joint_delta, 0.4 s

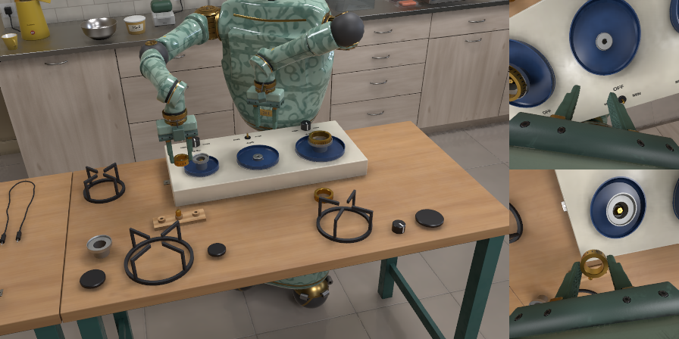R joints 93 15 -88 60 -128 109 -25, 591 -109 151, -1 1 -100, -57 82 1, 43. L joints 119 18 -117 129 116 -73 124, 311 58 147, 0 0 -100, 0 -100 0, 47. Torso joints 353. Base. Camera 1766 596 947, -79 -32 -53, -35 94 -4

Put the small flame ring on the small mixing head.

R500499500498500500499488 L500501500500500500499500 B501506477
